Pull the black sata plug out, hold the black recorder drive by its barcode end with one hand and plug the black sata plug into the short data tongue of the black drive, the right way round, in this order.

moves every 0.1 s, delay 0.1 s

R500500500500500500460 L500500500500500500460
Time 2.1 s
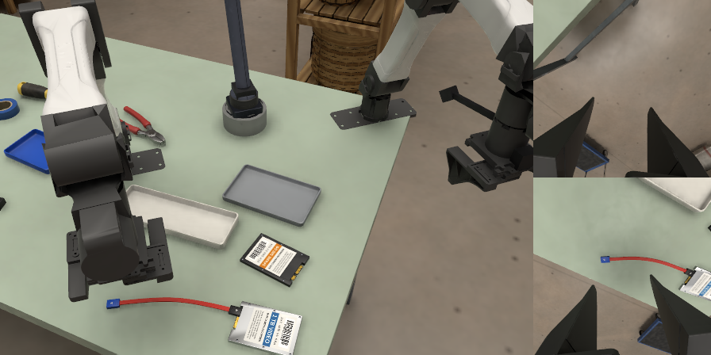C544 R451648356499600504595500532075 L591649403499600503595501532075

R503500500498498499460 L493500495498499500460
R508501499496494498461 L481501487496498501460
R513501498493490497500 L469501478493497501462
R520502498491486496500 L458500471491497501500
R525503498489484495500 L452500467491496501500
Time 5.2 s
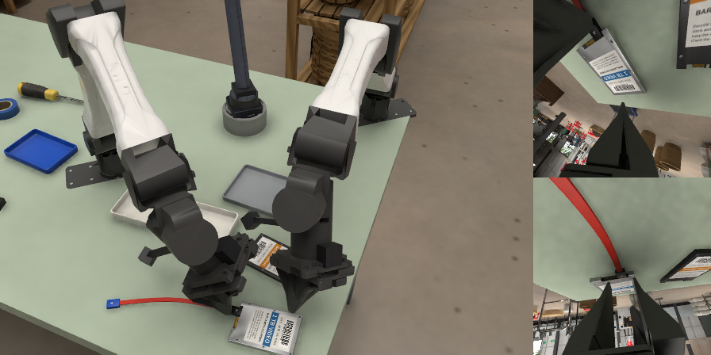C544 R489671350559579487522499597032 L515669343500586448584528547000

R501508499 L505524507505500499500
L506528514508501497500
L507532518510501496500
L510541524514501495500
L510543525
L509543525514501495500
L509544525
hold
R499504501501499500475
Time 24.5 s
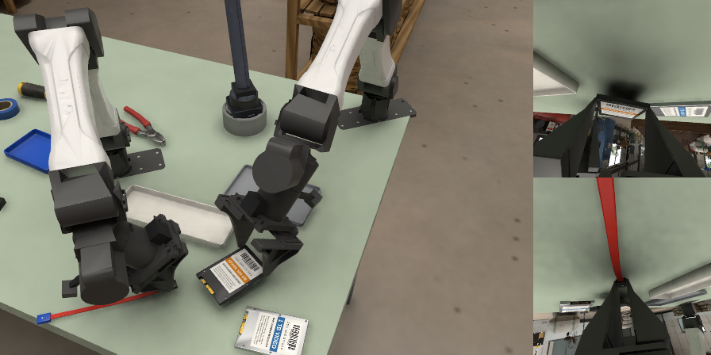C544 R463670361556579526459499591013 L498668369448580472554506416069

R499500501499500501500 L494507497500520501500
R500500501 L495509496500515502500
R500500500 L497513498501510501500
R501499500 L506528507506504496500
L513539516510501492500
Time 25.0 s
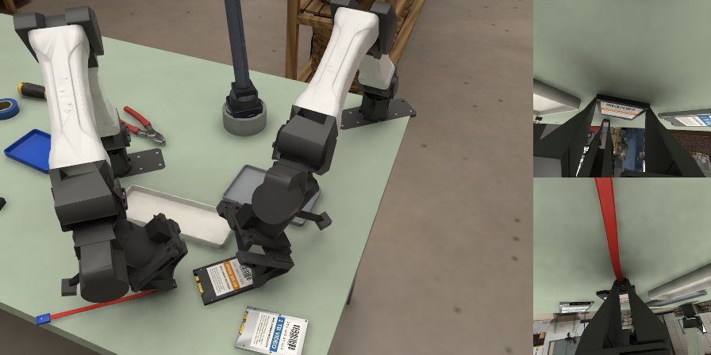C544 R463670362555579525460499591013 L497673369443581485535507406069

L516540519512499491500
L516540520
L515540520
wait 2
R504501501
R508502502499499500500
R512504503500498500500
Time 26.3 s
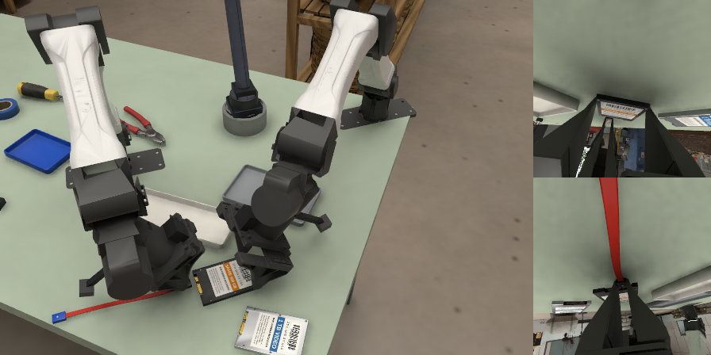C544 R470672363555580526458500591013 L497673368443581485535507406069

hold
R502502503503503494500
R503503504505505489500
R504503506505505491500
R504503506
R504503506502501498500
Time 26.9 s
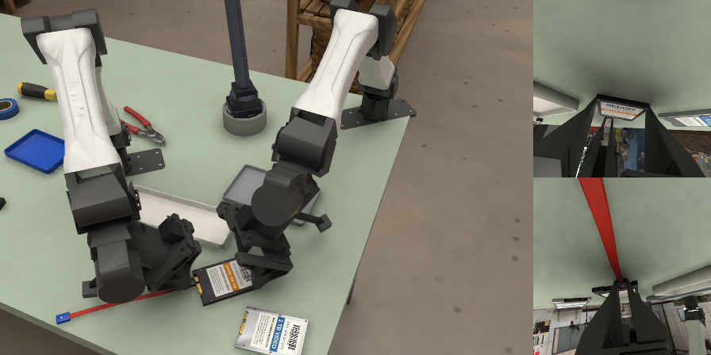C544 R471672363564573525462501593013 L497673368443581485535507406069

R504502506503500498500
R505502506
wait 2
R501501503499499504500
R499499501497498510500
R500499501497498510500
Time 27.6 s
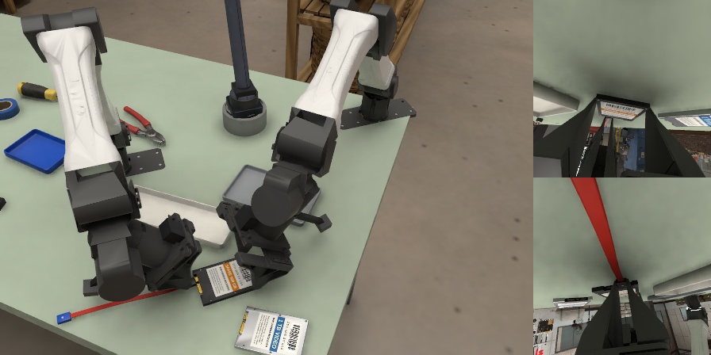C544 R471672364560577524462501592013 L497673368443581485535507406069

R502499501
R504498501
R505498502500499499500
R505498502500499498500
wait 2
R514497505502497495500 L523556531517499487500
R522496509503495493500 L531571542522499484500
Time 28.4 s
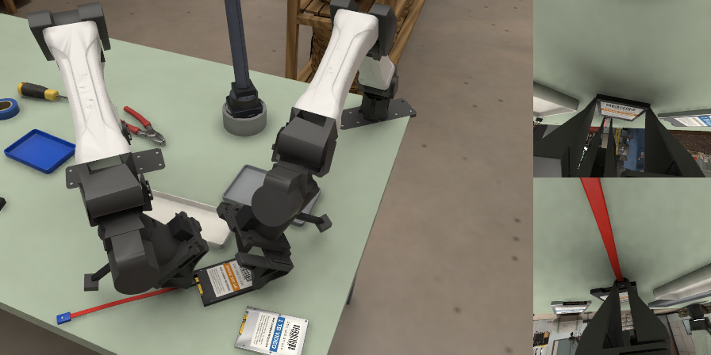C544 R471672364556580524461499592013 L497673369444581485535507406069

R529493512504494489500 L537583552526499481500
R536491516505494485500 L539593561530499478500
R542487521507494482500 L539596561530499478500
R549484526509493478500 L536596559529500480500
R556480529510492475500 L529597557528501482500
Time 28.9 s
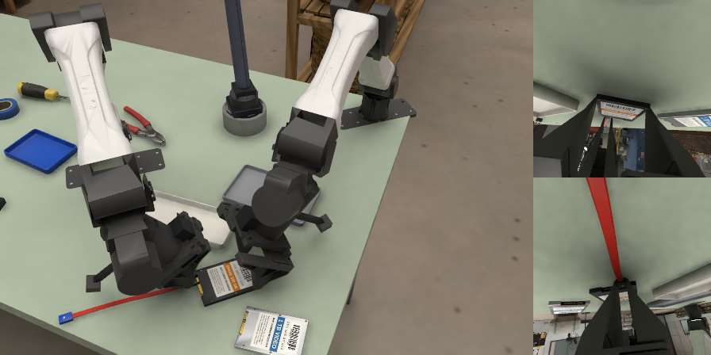C544 R472672364556579526459499591013 L497674369444581485534507406069

R561476533512492471500 L522597556526502484500
R564475535513492470500 L519598555525503485500
R564474535514492469500 L517599554525503485500
R564474535 L516598553
R562474534513492470500 L518596554
R555478529511493474500 L525594555526501483500
R546483524509494478500 L533594557528500480500
R537487519507495483500 L537592558528499479500
R528492514505496488500 L539588557528498479500
R518495508503497492500 L534574546524498483500
R507499503501499497500 L528559536519498486500
R496502498499500502500 L531562540521498484500
R487505494498501507500 L536566544523497482500
R486505493497501507500 L537567545
R489504495 L535564543
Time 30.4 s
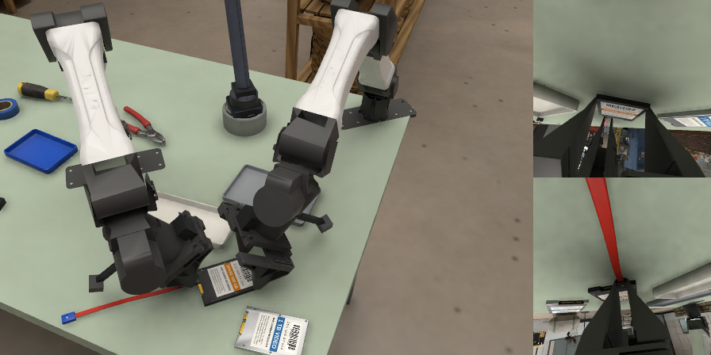C544 R472672364555580525460499592013 L498674369444581485535507407069

R495503498499500503500 L527552534518498487500
R501502501500499500500 L519539525513499491500
R501502500 L518537524513499491500
hold
R499502500
hold
L517534522512499492500
R500501500 L509519513507499495500
R500501500500500500511 L502505503502500499510
L502502501501500499500
L501502501501500499500
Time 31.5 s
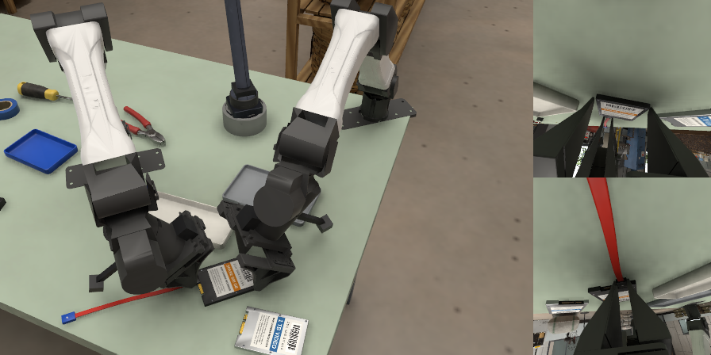C544 R472672364555580525460499591024 L497673368442580484534507406075

hold
R500499500 L503500501
R500491500 L503492501
R500481500 L502482500
R497470497 L505472500
R494463496 L508463501
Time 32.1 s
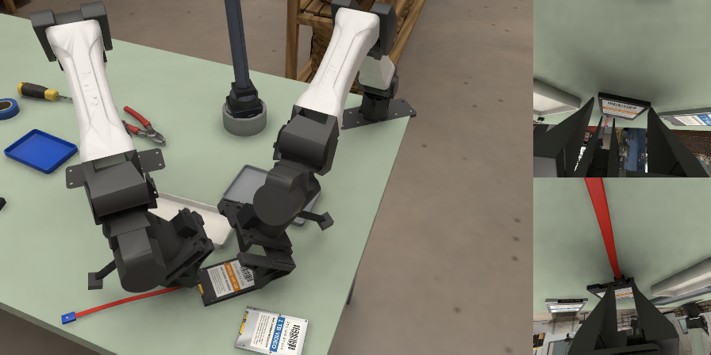C544 R472668365555580526460498591024 L497670369443581486535508407075

R489460494 L513458502
R487462494 L515457503
R487469494 L514465504
R488477496 L511474504
R492486497 L506485503
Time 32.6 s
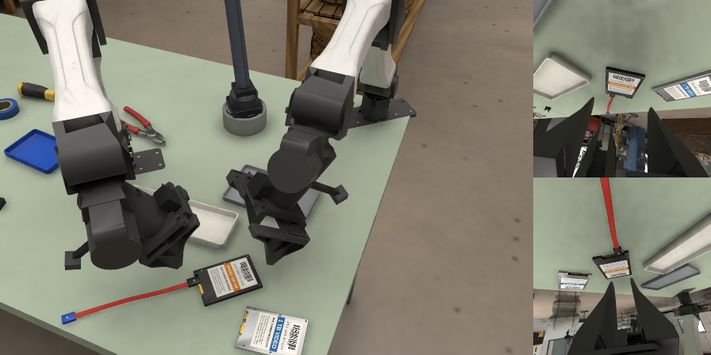C544 R467653362555579526459499591024 L503654370443581485535507407075

hold
L501495500
hold
hold
hold
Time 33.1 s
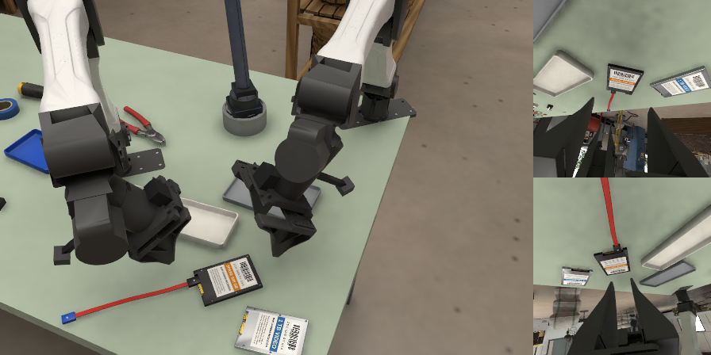C544 R466651362555579526459498591024 L504653371443581486535508407075

hold
hold
hold
hold
hold
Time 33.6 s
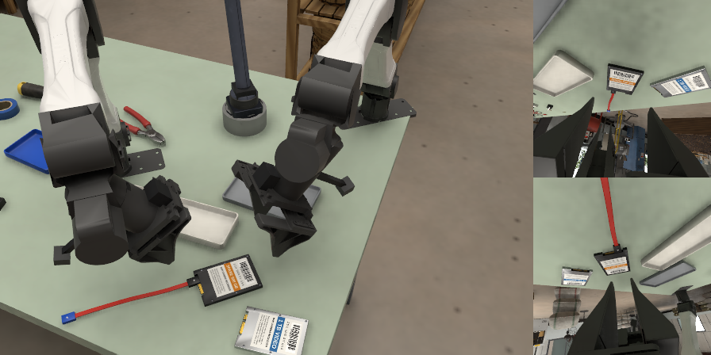C544 R466651362555579526459498591024 L504653371443581486535508407075

done
